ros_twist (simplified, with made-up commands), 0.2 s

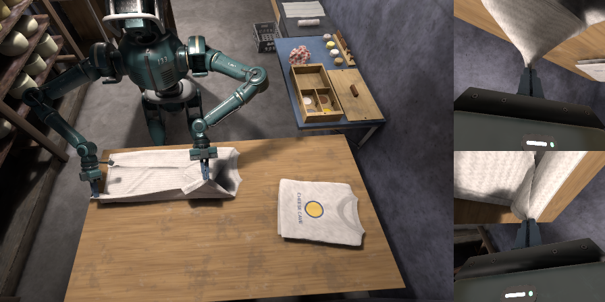R 567 -299 85, 72 -2 -70, 50 71 49, 4. L 574 212 195, 85 3 -53, -14 98 -16, 2. Base. Camera 989 292 1060, -52 2 -85, 7 100 -3

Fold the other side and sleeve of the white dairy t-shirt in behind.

right_twist: {linear: {x: -0.031, y: 0.004, z: -0.024}, angular: {x: -0.01, y: -0.02, z: 0.00}}
right_gripper: {position: 0.006}
left_twist: {linear: {x: -0.091, y: 0.002, z: -0.069}, angular: {x: 0.00, y: 0.20, z: 0.00}}
left_gripper: {position: 0.000}
cmd_vel: {linear: {x: 0.000, y: 0.000}, angular: {z: 0.00}}
